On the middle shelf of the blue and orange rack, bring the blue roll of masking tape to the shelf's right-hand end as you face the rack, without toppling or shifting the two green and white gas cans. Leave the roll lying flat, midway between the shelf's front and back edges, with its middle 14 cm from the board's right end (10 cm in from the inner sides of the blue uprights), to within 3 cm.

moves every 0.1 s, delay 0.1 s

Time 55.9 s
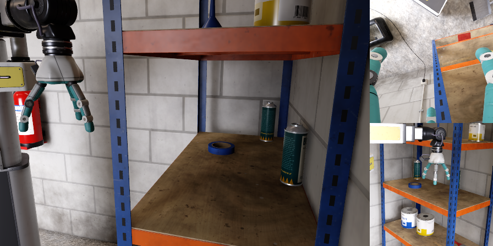C513 R434533394499600500586500550142t500418647i571541647m429541647e412471406

hold
R500501500
R500505500e500505500
R500511500e500511500
R500517500e500517500
R500522500e500521500
R500527500e500523500
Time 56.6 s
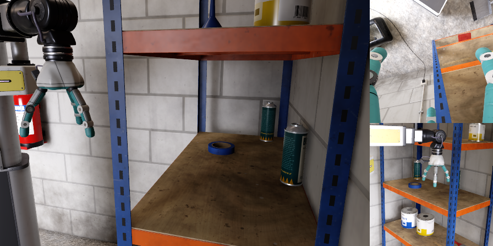C513 R434538394499600500586500550142t500418647i571541647m429541647e412478406

R500531500e500524500
R500529500e500523500
R500530500e500523500
R500529500e500523500
R500530500e500523500
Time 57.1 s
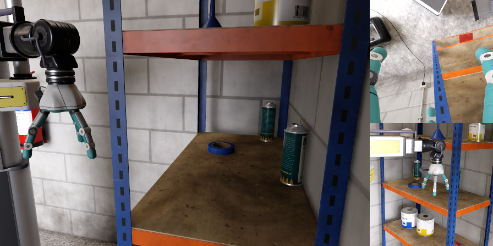C513 R434551394499600500586500550142t500418647i571541647m429541647e412490406

R500530500e500523500
R500529500e500523500
R500531500e500523500
R500530500e500523500
R500530500e500523500
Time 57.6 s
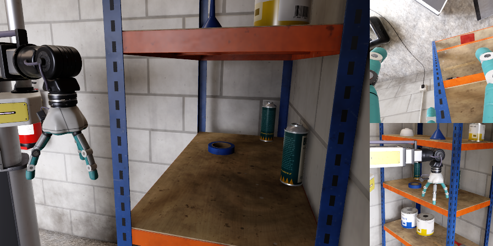C513 R434563394499600500586500550142t500418647i571541647m429541647e412503406

R500529500e500523500
R499530500e500523500
R499530500e500523500
R500530499e500523500
R500529499e500523499
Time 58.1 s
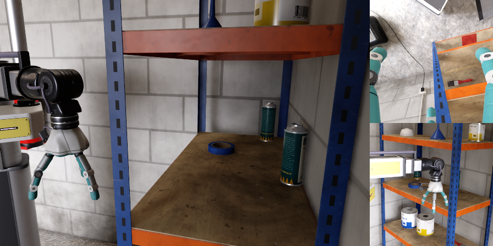C513 R434576394499600500586500550142t500418647i571541647m429541647e412515406

R500526500e500523500
R500521501e500521500
R500514500e500514500
hold
hold
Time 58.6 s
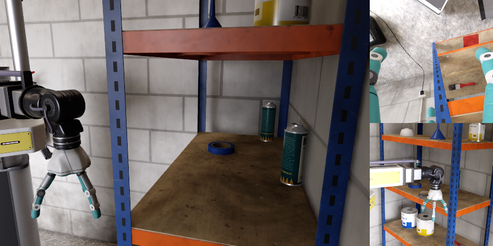C513 R434586394499600500586500550142t500418647i571541647m429541647e412524406

hold
hold
R506500511500498498500
R512500524501496496500
R520499537501493494500
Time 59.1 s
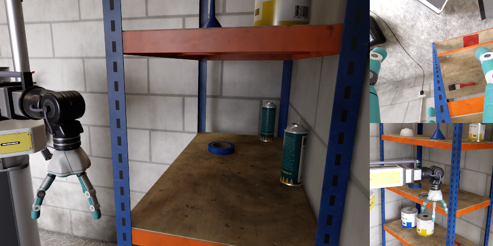C513 R436585396501600500585499552142t500418647i571541647m429541647e413524410

R526499544500491493500
R530498547500491491500
R532498546500491491500
R534497544500491491500
R536497543500491491500
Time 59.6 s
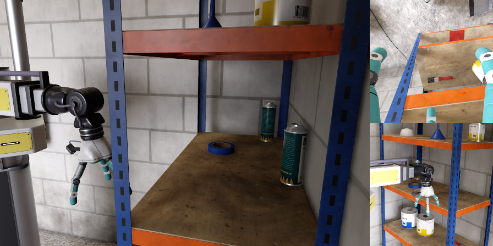C513 R448585417513599501577489563142t500418647i571541647m429541647e416524424

R536496543500491490500
R536495543499491490500
R536495543499491490500
R536494543498491491500
R535494542498492491500
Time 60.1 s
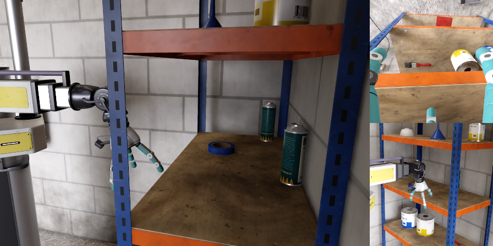C513 R469583442530595503562478576142t500418647i571541647m429541647e426524445

R535493543498492491500
R535493543498492491500
R536493542498491491500
R536493542499492492500
R537493542499492493500
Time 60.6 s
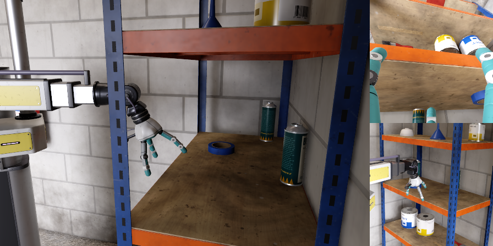C513 R488579464544590505546473585142t500418647i571541647m429541647e437524462

R537493542499492493500
R537493541499492493500
R537494541499493494500
R538494541500493494500
R538494541500493494500
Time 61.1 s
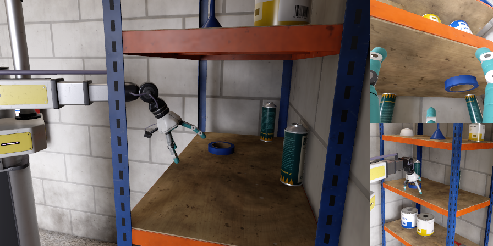C513 R505576484552585509532471590142t500418647i571541647m429541647e448524475

R536494540500493495500
R533494537500493495500
R529494532500494495500
R523495525500495496500
R517497519500497497500
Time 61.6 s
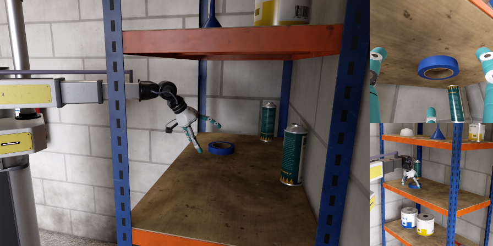C513 R524573506558580515518469593142t500418647i571541647m429541647e464524491

R509498510
hold
hold
hold
R500500500
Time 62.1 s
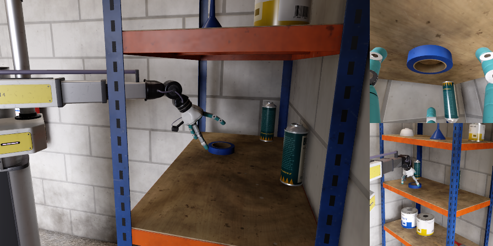C513 R527572509560579516515469594142t500418647i571541647m429541647e466524493

hold
R504503501499500502500t500503500i497498500m503498500
R510508502498500506500t500503501i496498501m504498501
R517514504497500511500t500511503i486492504m514492504
R523518506496500516500t500502500i499500500m501500500
R526519507495500519500t500504501i494497502m506497502
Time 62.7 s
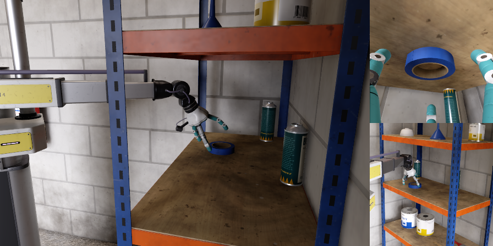C513 R533577511548587513519475595129t500426649i562536649m438536649e479524497

R525518506495500520500t500511502i485491502m515491502
R520514505495500520500t500499499i502501499m498501499
R516511504495499520500t500494497i509505496m491505496
R511508503495499518500t500491497i512507496m488507496
R507505502495500516500
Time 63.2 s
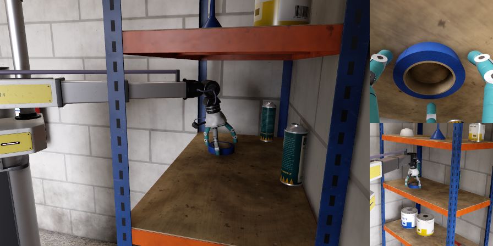C513 R542585513515599504524492597135t500424647i565538647m435538647e508524505

R503502501496500513500
R502501500498500510500
R501500499499500506500
hold
hold
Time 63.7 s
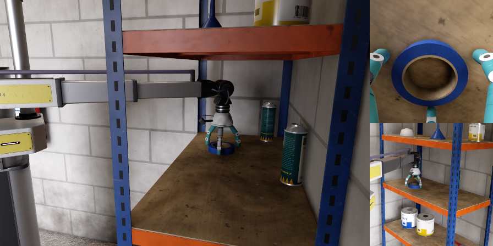C513 R543585513500600500525500597139t500422646i567539647m433539647e518524507

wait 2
Rt500505500i497498500m503498500
Rt500509500i494496500m506496500
Rt500511500i492495500m508495500
Rt500509500i491495500m509495500
Rt500507500i491495500m509495500
Rt500505500i490495500m510495500
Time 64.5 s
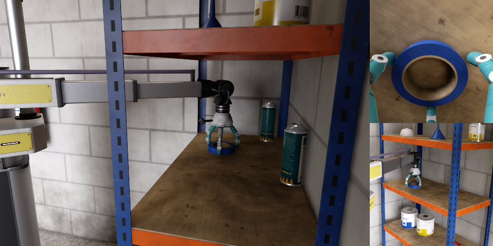C513 R543585513500600500525500597114t500435647i557533647m443533647e518524507

Rt500505500i496498500m504498500
Rt500496500i499499500m501499500
Rt500504501i488493500m512493500
Rt500515501i476486498m524486498
Rt500523500i469482496m531483496
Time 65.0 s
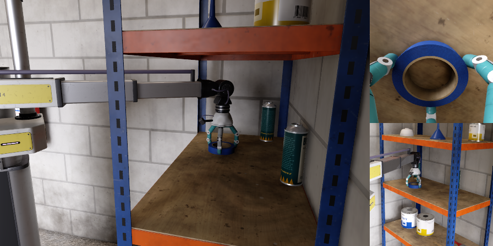C513 R543585513500600500525500597105t500436647i552529647m449529647e518524507

Ri470484496
Ri470484496
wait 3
R499499500
R499495500e501495500
R500488500e501489501
R500484500e502484501
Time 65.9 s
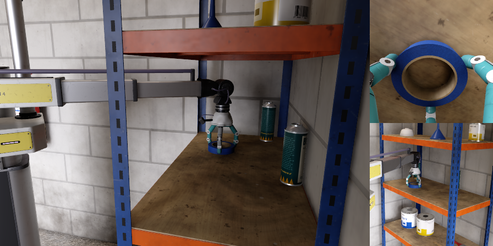C513 R543583513500600500525500597103t500437647i551528647m449528647e518522507

R500486500e501486501
hold
R500498500
hold
hold
R498500487500502501500
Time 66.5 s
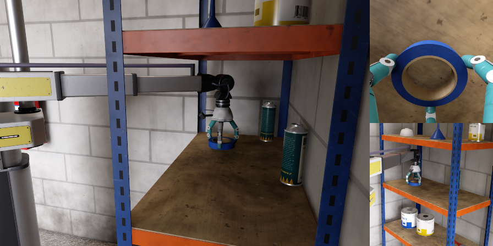C513 R543580513500600500525500597103t500437647i551528647m449528647e518518507

R496500473500504501500
R494500457500506500500
R492500448500507500500
R492500443500507500500
R492500442500508500500
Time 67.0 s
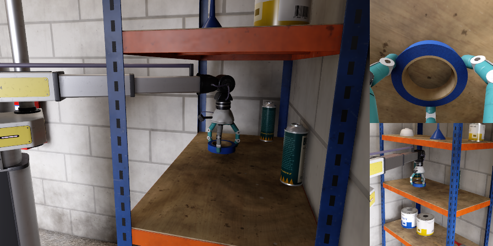C513 R541580498500600500533500595103t500437647i551528647m449528647e516518494

R492499442499508500500
R492499442499508500500
R492499442500508500500
R492500443500508500500
R492500443499507500500
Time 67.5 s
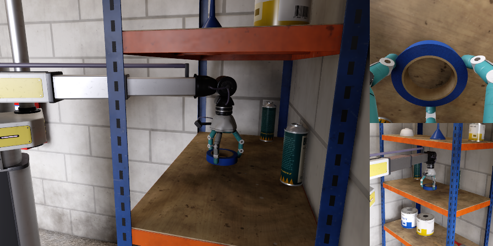C513 R537580468500600500546500589103t500437647i551528647m449528647e512518467

R492500443499507500500
R492500443500508500500
R492500443500508500500
R492500443500508500500
R492500443499508500500
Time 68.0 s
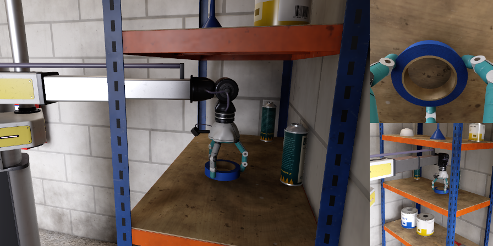C513 R533580435500600500558500581103t500437647i551528647m449528647e507518436

R492500442499508500500
R493500444500507500500
R493500449500506500500
R494500457500506500500
R495500468499505500500
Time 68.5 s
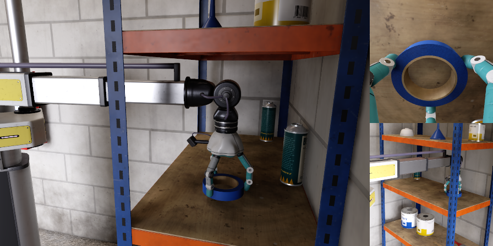C513 R530580410500600500568500574103t500437647i551528647m449528647e505518415

R497500477499503500500
R498500488
hold
hold
hold
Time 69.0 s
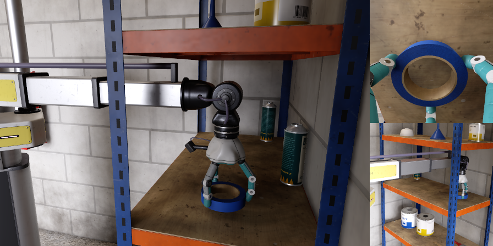C513 R528580399500600500571500570103t500437647i551528647m449528647e504518407

hold
hold
R500505500e501505499
R500512500e501513499
R500517500e501517499
R500514500e501515499
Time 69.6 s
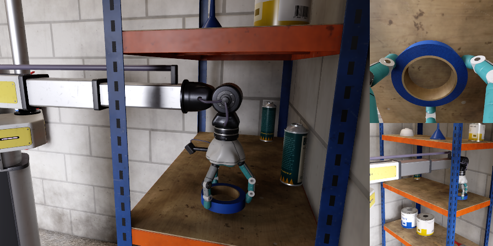C513 R528582399500600499571501570103t500437647i551528647m449528647e504520407

R500507500e501508499
hold
Ri472482496
hold
hold
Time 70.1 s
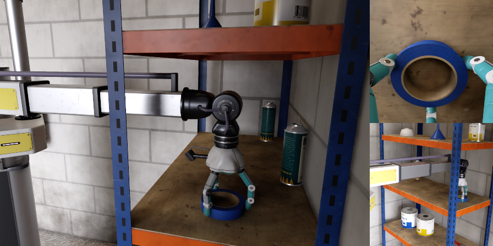C513 R528586399500600500571500570102t500437647i550528647m451528647e504524407

R500500500500500499500t500515500i480488498m520488498
R500500500500500498500t500504500i494497500m506497500
R499500500499500497500t500499500i500501500m499500500
R499500500498500495500i500501500
R499499501498500491500i500501500m499500500
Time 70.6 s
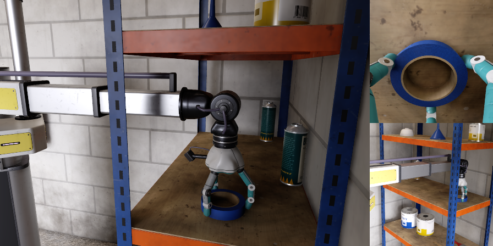C513 R528586399502600499571499570105t500436647i551529647m449529647e503524407

R498497501497500488500t500499500i501500500
R495495502496500485500t500497500i503501500m498502500
R491492504495500483500t500494500i507504500m493504500
R482490507495501482500t500494500i509506500m491506500
R474488511495501482500t500493500i509506500m490506500
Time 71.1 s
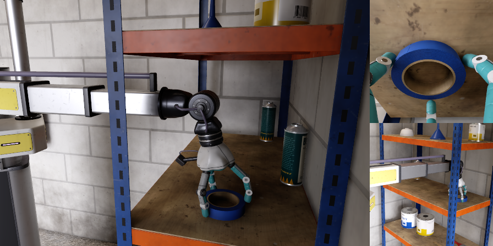C513 R527583400527596493569486571117t500430647i556532647m444532647e483524413

R466488516496500485500t500491500i509506500m491505500
R460489520497500488500i509505500m491505500
R456491523498500492500t500494500i507504500m493504500
R454495526499500495500
R454497528499500498500
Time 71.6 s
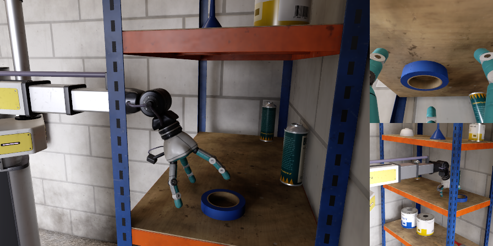C513 R508578409547587487565475572142t500418647i570541647m429541647e452524425

R455499529
R460500527500500500500
R466500525
R474500519
R480500515
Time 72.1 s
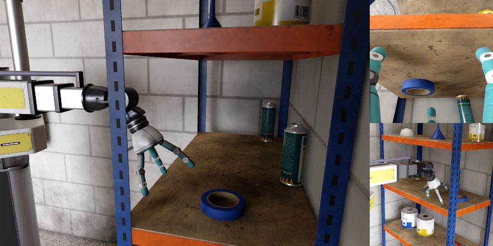C513 R487577423548587487565475572142t500418647i571541647m429541647e431524436

R490500508
hold
R500500500
hold
hold
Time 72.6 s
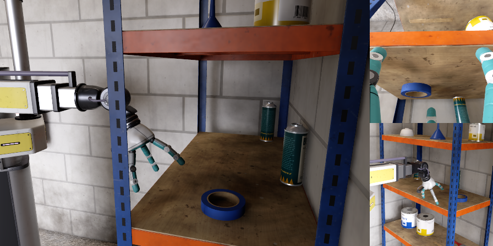C513 R483578426548587487565475572142t500418647i571541647m429541647e428524438

hold
hold
hold
hold
hold
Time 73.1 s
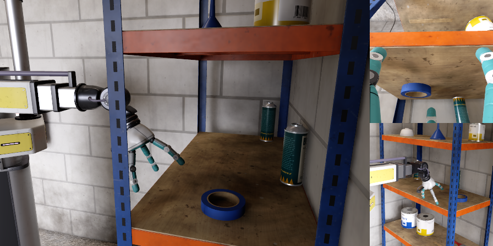C513 R483578426548587487565475572142t500418647i571541647m429541647e428524438

hold
hold
hold
hold
hold
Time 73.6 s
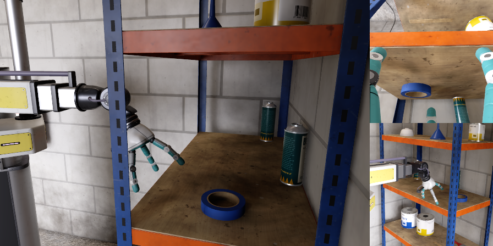C513 R483578426548587487565475572142t500418647i571541647m429541647e429524438

done
